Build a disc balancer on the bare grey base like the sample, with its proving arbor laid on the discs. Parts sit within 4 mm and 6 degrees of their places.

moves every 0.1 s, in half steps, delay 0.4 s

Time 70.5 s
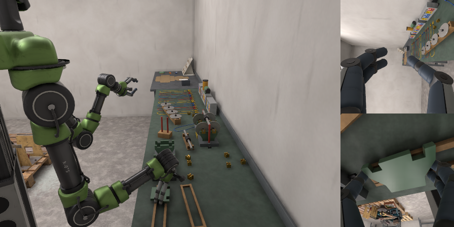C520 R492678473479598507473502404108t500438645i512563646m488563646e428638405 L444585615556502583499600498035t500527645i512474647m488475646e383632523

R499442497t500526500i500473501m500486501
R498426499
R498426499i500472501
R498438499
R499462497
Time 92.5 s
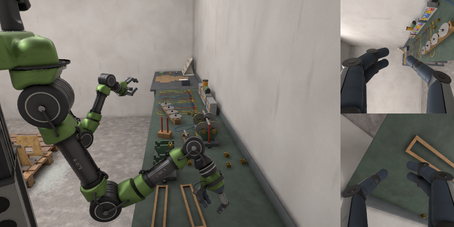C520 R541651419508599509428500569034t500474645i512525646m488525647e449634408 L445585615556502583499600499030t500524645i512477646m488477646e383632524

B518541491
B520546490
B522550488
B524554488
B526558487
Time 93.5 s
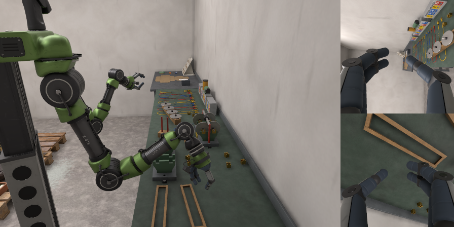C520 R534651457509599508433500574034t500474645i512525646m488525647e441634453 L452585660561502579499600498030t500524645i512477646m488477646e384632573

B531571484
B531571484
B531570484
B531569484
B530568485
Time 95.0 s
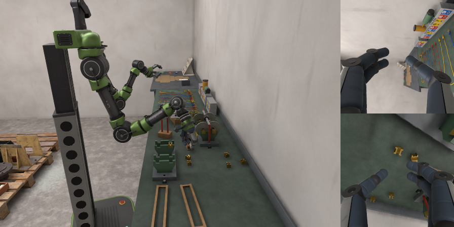C520 R528650541510599506445500584034t500474645i512525646m488525647e435634551 L478585754573502569498600498030t500524645i512477646m488477646e397632678

B509520496
B506514497
B504509498
hold
hold
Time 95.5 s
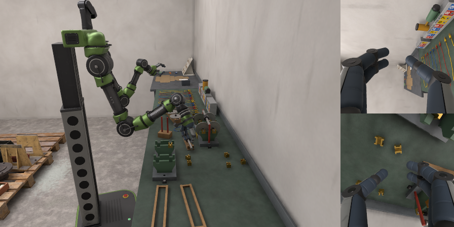C520 R528650554510599506447500585034t500474645i512525646m488525647e436634564 L483585768574502567498600498030t500524645i512477646m488477646e401632692

hold
R497514493
R495532492
R493554489
R489564487
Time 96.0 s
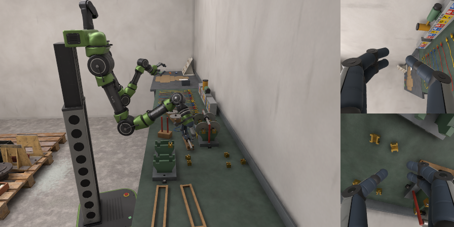C520 R528650556510599506448500585034t500474645i512525646m488525647e436634568 L485585770575502566498600499030t500524645i512477646m488477646e402632697

R490562485
R491550488
R493530491
R496514495
hold
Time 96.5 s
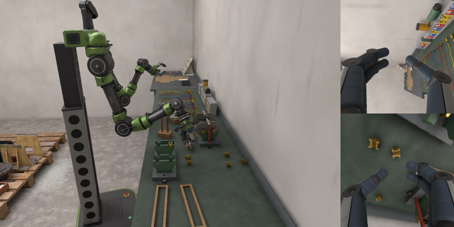C520 R527659554510599506448500585034t500474645i512525646m488525647e432635568 L485585770575502566498600499030t500524645i512477646m488477646e402632697

hold
hold
R497516501
R497534501499498497500
R497556501
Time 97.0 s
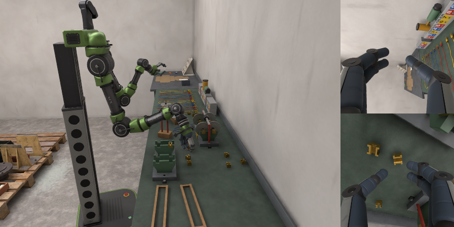C520 R526665553510599506448500585034t500474645i512525646m488525647e429636568 L485585770575502566498600499030t500524645i512477646m488477646e402632697

R497564501
R497560501500498500500
R497550501
R498530499
hold
hold
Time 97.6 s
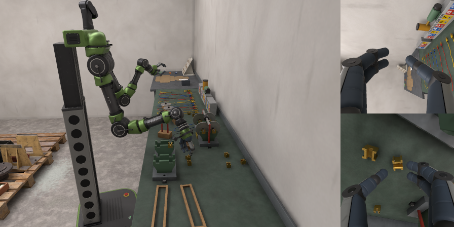C520 R526672553511599506447501585034t500474645i512525646m488525647e426637568 L485585770575502566498600499030t500524645i512477646m488477646e402632697

Rt500504500i500496500m500496500
Rt500505500
Rt500508498i500494499m500494499
Rt500503500i500497500m500497500
Rt500504500i500496500m500496500
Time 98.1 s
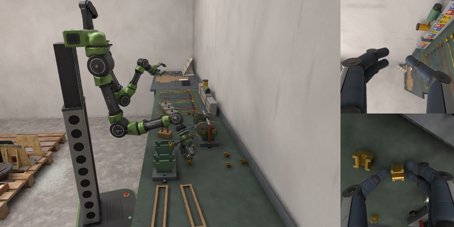C520 R526679553511599506446500584034t500474645i512525646m488525647e425637568 L485585770575502566498600499030t500524645i512477646m488477646e402632697

Ri500496501m500496501
Rt500504500i500496500m500496500
Rt500509497i500493498m500493498
Rt500519491i500486494m500486494
Rt500524488i500481492m500481492
R498496499t500520490i500483493m500483493
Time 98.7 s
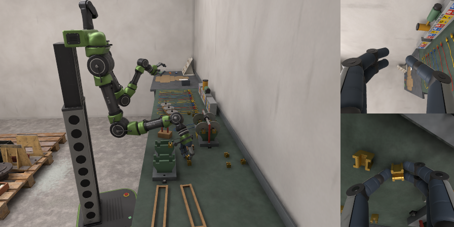C520 R526679553511599506446500584020t500481645i512518647m488518647e425637568 L485585770575502566498600499030t500524645i512477646m488477646e402632697

R498484499t500520491i500482493m500482493
R498470499
R498452499
R497442501
R497442501
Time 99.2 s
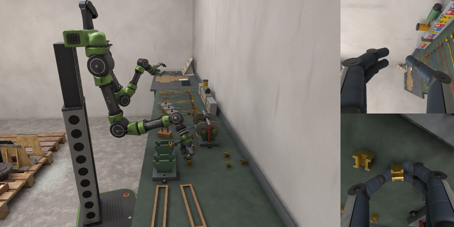C520 R526679553511599506446500584014t500485644i512516646m488516646e425637568 L485585770575502566498600499030t500524645i512477646m488477646e402632697

R497452501
R498470499
hold
hold
hold
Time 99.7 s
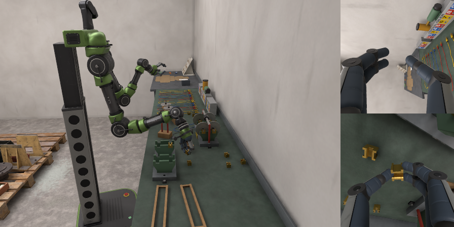C520 R526668553511599506446501584014t500485644i512516646m488516646e427636568 L485585770575502566498600499030t500524645i512477646m488477646e402632697

R489488487498504496500
R481474473494510494500
R466456452492516490500
R454444433488524488500
R442436414486530489500
R432434399482538491500
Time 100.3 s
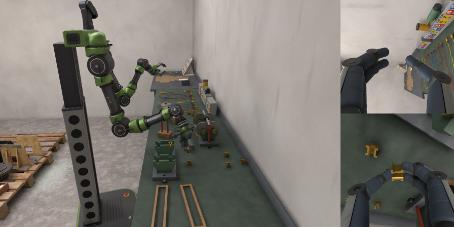C520 R526666553511599506447501585014t500485644i512516646m488516646e427636568 L485585770575502566498600499030t500524645i512477646m488477646e402632697

R427442389481544496500
R426454386479546499500
R430476391482546503500
R438496405485540505500
R457518432490530505500
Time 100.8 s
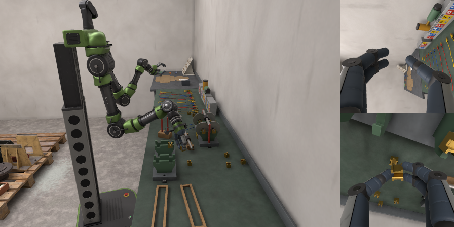C520 R516655538518598495463512592014t500485644i512516646m488516646e421637567 L485585770575502566498600499030t500524645i512477646m488477646e402632697

R474532461
R489528484
R496514495499502502500
hold
Rt500519492i500481492m500483493
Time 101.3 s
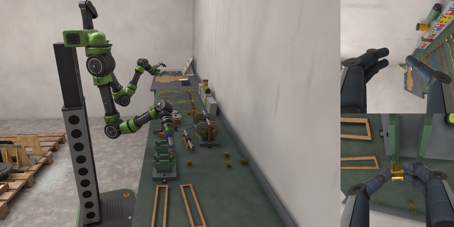C520 R502651516513597478493523597014t500485644i512516646m488516646e418638566 L485585770575502566498600499030t500524645i512477646m488477646e402632697

hold
R498500499
R497506501
R496510500
R496510495
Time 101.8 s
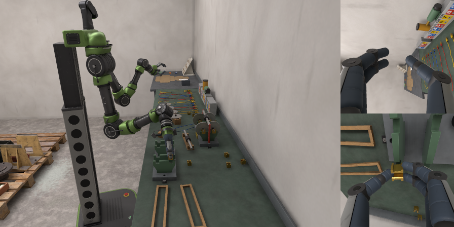C520 R501654515511597477494523597014t500485644i512516646m488516646e417638566 L485585770575502566498600499030t500524645i512477646m488477646e402632697

R498504492502500501500t500518492i500483492m500484493
R499502490509500501500
R499502490521500501500
R498504492529500501500
R498504492535500500500t500520491i500482492m500484493
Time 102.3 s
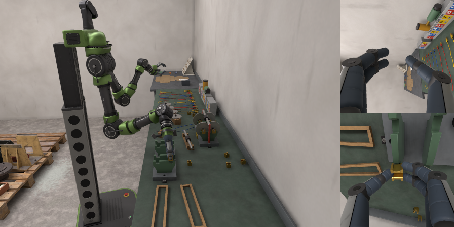C520 R501656514511597477494524597014t500485644i512516646m488515646e417638566 L485585770575502566498600499030t500524645i512477646m488477646e402632697

R499502495526500499500
R498500496514500499500
hold
hold
hold
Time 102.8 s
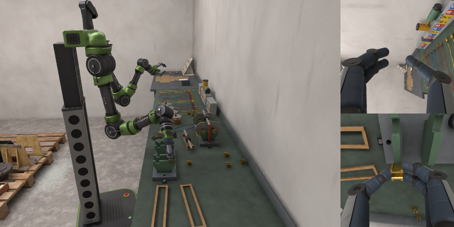C520 R501657513510599491494509599014t500484644i512516646m488515646e420637564 L485585770575502566498600499030t500524645i512477646m488477646e402632697

hold
hold
hold
hold
R497508501
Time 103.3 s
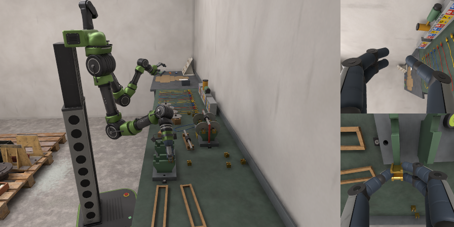C520 R501657513511599498494503600014t500484644i512516646m488515646e422637563 L485585770575502566498600499030t500524645i512477646m488477646e402632697

R497518501t500515494i500486495m500487495
R497518501t500505498i500495498m500496498
Rt500499500i500501500m500501500
Rt500498500i500502500m500502500
Rt500497500i500503500m500503500
Rt500496500i500504500m500504500
hold
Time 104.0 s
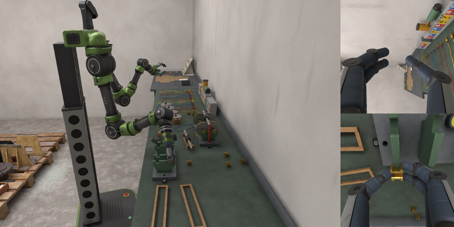C520 R501659513511599498494503600015t500484644i512516646m488516646e421637563 L485585770575502566498600499030t500524645i512477646m488477646e402632697

Rt500497500m500503500
Rt500497500i500502500m500503500
Rt500497501
hold
Rm500501501
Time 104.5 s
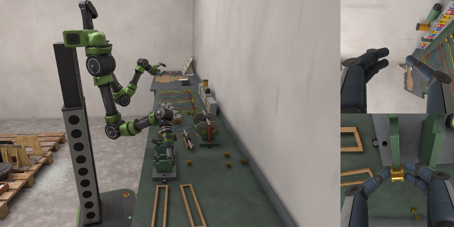C520 R501660513511599498494503600025t500479644i512521646m488521646e421637563 L485585770575502566498600499030t500524645i512477646m488477646e402632697

Ri500501500
hold
R498496499
R500478500
R502458501501504494500t500498500i500502500m500502499
R514450511505518475500
R529458522512536453500m500501500
R544474531518554434500
R555488537524564421500
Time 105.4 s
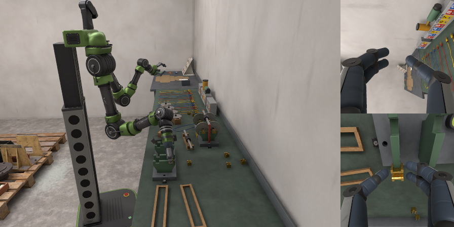C520 R501658513511599498494503600031t500476645i512523646m488523647e422637563 L485585770575502566498600499030t500524645i512477646m488477646e402632697

R561498541530568418500
R566502542538570418500
R569504544543570421500
R569506544548568424500
R571508545551568426500
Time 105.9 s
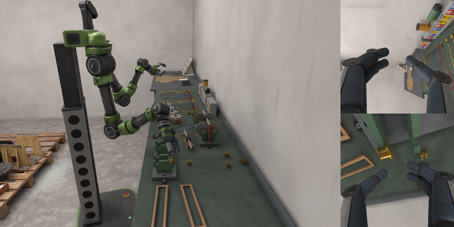C520 R509651518542591498520492598034t500474645i512525646m488525647e417638565 L485585770575502566498600499030t500524645i512477646m488477646e402632697

R571508545557566429500
R571510545561566434500
R571510545564566436500
R573510546568568441500
R573512546572568443500
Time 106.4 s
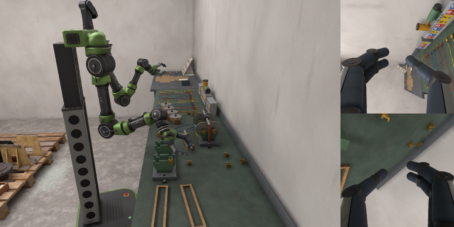C520 R527652528585551485547441565034t500474645i512525646m488525647e408638569 L485585770575502566498600499030t500524645i512477646m488477646e402632697

R575512545574568446500
R574514544577570449500
R572512543580570452500
R569512544582570456500
R569512541582570461500
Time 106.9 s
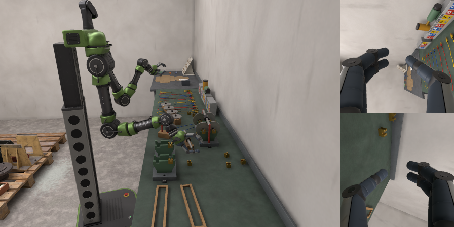C520 R541653536589525461532406513034t500474645i512525646m488525647e413638568 L485585770575502566498600499030t500524645i512477646m488477646e402632697

R567512540584570464500
R568512538584572469500
R566512537586572473500
R566510535585572474500
R564512534586574477500
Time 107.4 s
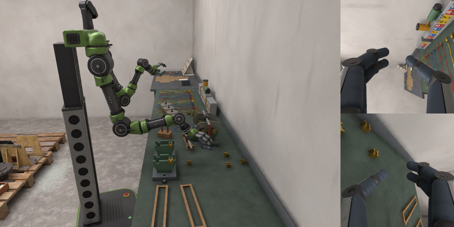C520 R557656545569527433489413453034t500474645i512525646m488525647e430636570 L485585770575502566498600499030t500524645i512477646m488477646e402632697

R563512531586574481500
R561514530585574486500
R558514528580570492500
R550512525572564497500
R540510519557552499500
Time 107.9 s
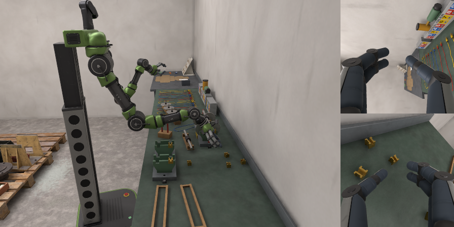C520 R572660553537563431436464432034t500474645i512525646m488525647e456625572 L485585770575502566498600499030t500524645i512477646m488477646e402632697

R528506512542540500500
R514504508524524498500
hold
R499498502
hold
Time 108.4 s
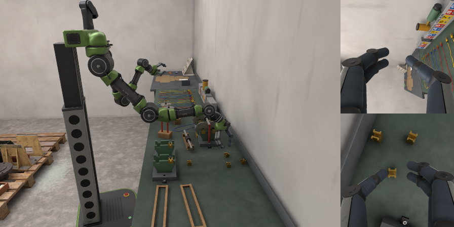C520 R583664559514591460408497460034t500474645i512525646m488525647e473612571 L485585770575502566498600499030t500524645i512477646m488477646e401632697

R498498499
R498502499
R498516499
R498534499
R496552500
R496562500
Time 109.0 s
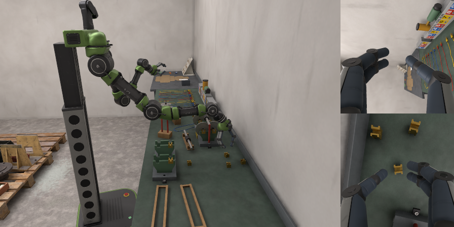C520 R585665560512593466405500467034t500474645i512525646m488525647e474611571 L485585770575502566498600499030t500524645i512477646m488477646e401632697

R496560500
R497550501
R497530501
hold
hold
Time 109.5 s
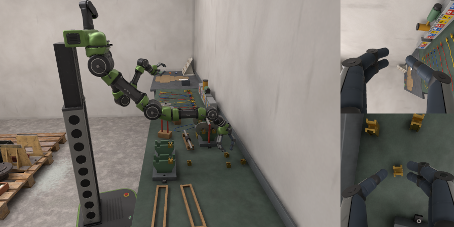C520 R585674560512593466405500467034t500474645i512525646m488525647e475610571 L485585770575502566498600499030t500524645i512477646m488477646e401632697

R497498498t500504500i500497500m500496500
Rt500510500i500490500m500495500
Rt500507500m500495500
Rt500505500i500496500m500495500
Rt500503500i500497500m500495500
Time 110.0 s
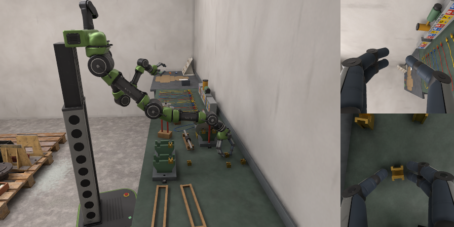C520 R585679560512593466406500467034t500474645i512525646m488525647e476609571 L485585770575502566498600499030t500524645i512477646m488477646e401632697

Rt500505498i500497499m500496499
Rt500514494i500489496m500491496
Rt500518491i500486494m500487494
R498494499t500516493i500487495m500488495
R497482501t500516494i500486495m500487496
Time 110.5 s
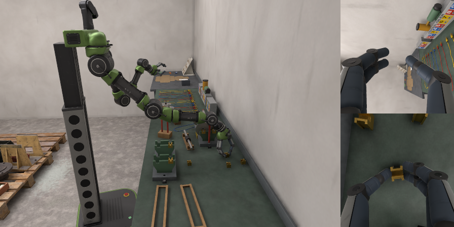C520 R585679560512593466406500467019t500482646i512518646m488518647e476609571 L485585770575502566498600499030t500524645i512477646m488477646e401632697

R497468501t500517493i500485494m500486495
R497452501i500484494
R498440499
R498442499t500519492i500483494m500485494
R497452498t500521490i500482493m500483493
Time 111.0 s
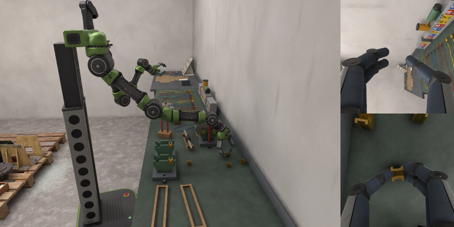C520 R585678560512593466406500467015t500485644i512516646m488517646e476610571 L485585770575502566498600499030t500524645i512477646m488477646e401632697

R497470501t500523489i500480492m500481492
Rt500522490m500482493
Rt500521490i500481492
R498496499t500520490m500483493
hold
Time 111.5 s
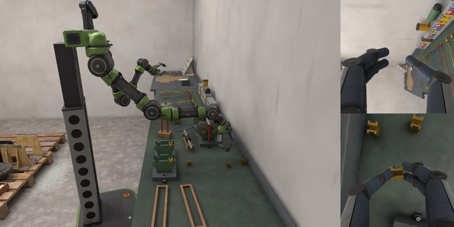C520 R585668560512593466406501467014t500485644i512516646m488517646e474611570 L485585770575502566498600499030t500524645i512477646m488477646e401632697

Rt500519491i500482492m500484493
hold
R488496500500496500500
R469490500500492500500
R443484501497484501500
R416476503496474502500
R392472505495464504500
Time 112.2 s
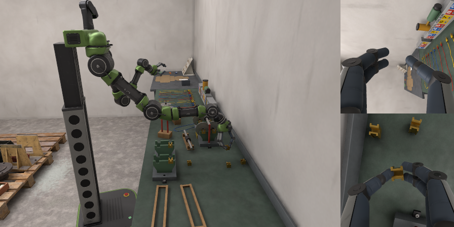C520 R585666560512593466406500467014t500485644i512516646m488516646e474611570 L485585770575502566498600499030t500524645i512477646m488477646e401632697

R371470509494456506500
R358470511493450508500
R352472514492444509500
R350472517491440511500
R350472520491436511500
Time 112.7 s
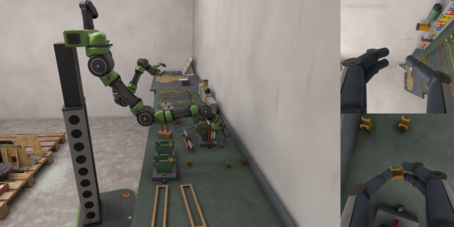C520 R570663561517593466412498452014t500485644i512516646m488516646e457625569 L485585770575502566498600499030t500524645i512477646m488477646e401632697

R352470521492434509500
R352470521493432508500
R352470521494432506500
R351470523492432505500
R360474523493434503500
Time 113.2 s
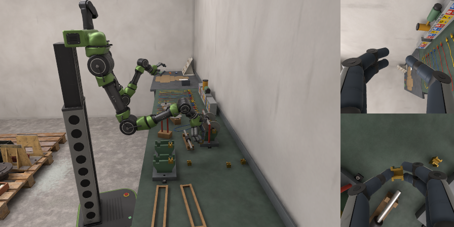C520 R543657564524592469436491424014t500485644i512516646m488516646e437634568 L485585770575502566498600499030t500524645i512477646m488477646e402632697

R374484520496440502500
R402502516498454503500
R438522510499472502500
R470530503499486502500
R488522500
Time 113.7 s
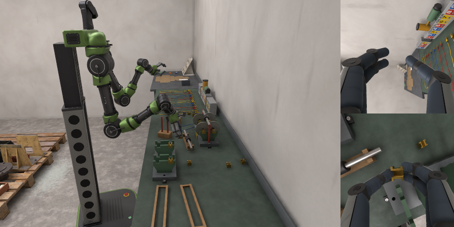C520 R510651570536591480485484402014t500485644i512516646m488516646e410638569 L485585770575502566498600499030t500524645i512477646m488477646e402632697

hold
R498502499
hold
hold
hold
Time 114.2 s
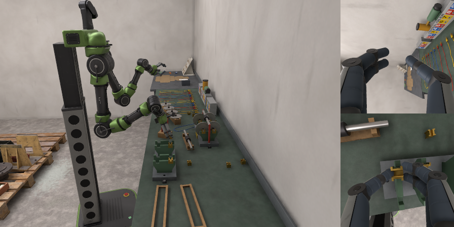C520 R499654572538591485502483401014t500485644i512516646m488516646e401638569 L485585770575502566498600499030t500524645i512477646m488477646e402632697

R498504499
R499508497502498501500
R499508495
R501504491503500499500
R499502490510500499500
R499502490521500501500
R499504490529500501500
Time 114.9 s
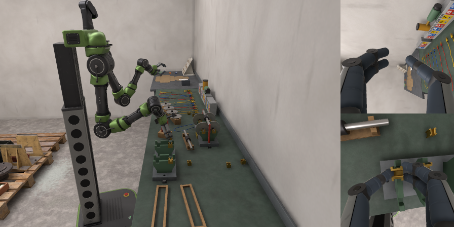C520 R499655572538592486502484401014t500485644i512516646m488516646e401638569 L485585770575502566498600499030t500524645i512477646m488477646e402632697

R498506492534500502500
R498504492525500501500
R498502496514500499500
hold
hold
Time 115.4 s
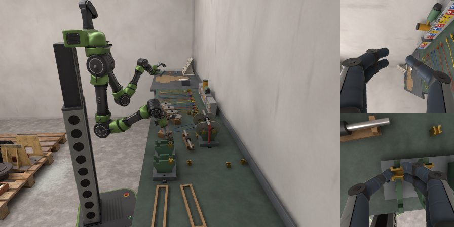C520 R500656571537593495503493400014t500485644i512516646m488516646e401638570 L485585770575502566498600499030t500524645i512477646m488477646e402632697

R498498499t500519492i500481492
hold
R498508499
R498518499t500514494i500486494m500488496
R498518499t500505498i500495498m500496499
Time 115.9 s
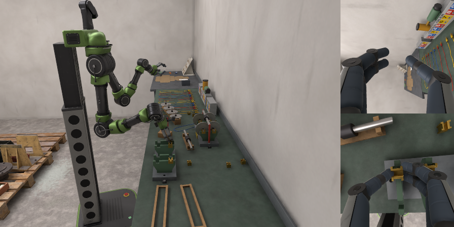C520 R499657571537593506503505400014t500485644i512516646m488516646e402638570 L485585770575502566498600499030t500524645i512477646m488477646e402632697

Rt500499500i500501500m500501500
Rt500498500i500502500m500502500
Rt500497500i500503500m500503500
Rt500496500i500504500m500504500
Rt500494500i500505500m500505500
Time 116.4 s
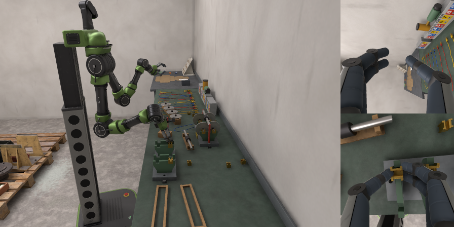C520 R500659571537593505503505400015t500484644i512516646m488516646e401638571 L485585770575502566498600499030t500524645i512477646m488477646e402632697

hold
Rt500497501
hold
Rm500500501
hold
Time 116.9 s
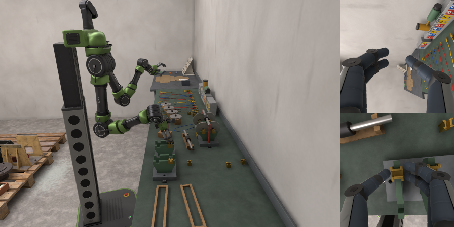C520 R500660571537593505503505400028t500477645i512522646m488522646e401638571 L485585770575502566498600499030t500524645i512477646m488477646e402632697

hold
R499478497
R506458494502504501500t500498500i500502501m500502500
R534442483502520504500
R568440468503538507500
R605450453507558509500i500501500
R629464444508572510500
R642480438509580512500
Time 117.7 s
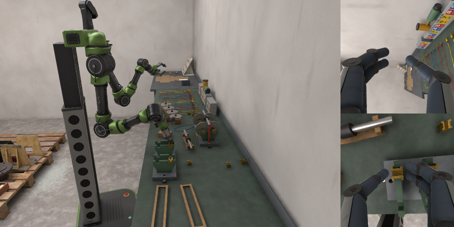C520 R500657570537593505502505400030t500476646i512523646m488523647e402638570 L485585770575502566498600499030t500524645i512477646m488477646e402632697

R646492436507582511500
R647502434507582511500
R645512433507582511500
R645522433507582511500
R644532435505582510500
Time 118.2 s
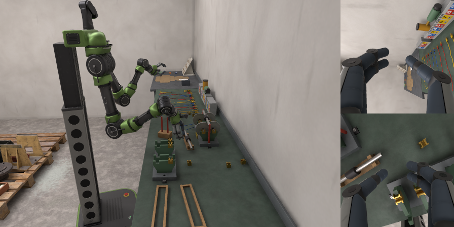C520 R524648559529595495457508410034t500474646i512525647m488525647e428636564 L485585770575502566498600499030t500524645i512477646m488477646e402632697

R643542436505580510500
R639550436507576509500
R627554441505570508500
R611554447505562508500
R585548460501550505500
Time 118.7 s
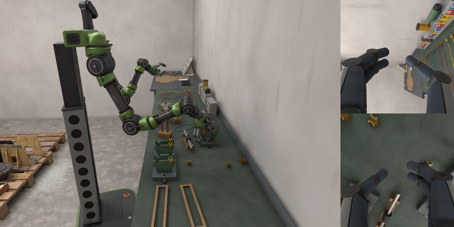C520 R551651546515598487416506446034t500474646i512525647m488525647e449629560 L485585770575502566498600499030t500524645i512477646m488477646e402632697

R560536470501536503500
R531522484500520500500
R511510493
hold
R497500501
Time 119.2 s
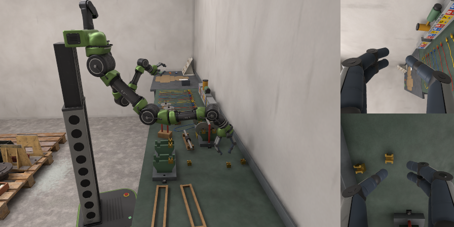C520 R579662533500599488400500496034t500474646i512525647m488525647e477607555 L485585770575502566498600499030t500524645i512477646m488477646e401632697

hold
R497502501
R496516502
R496534502
R496552502
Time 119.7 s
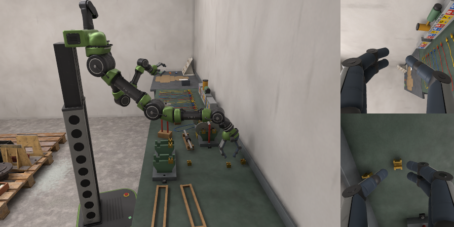C520 R582665532500599488400500502034t500474646i512525647m488525647e479605555 L485585770575502566498600499030t500524645i512477646m488477646e401632697

R496562502
R497560501
R496550500
R496528500
hold
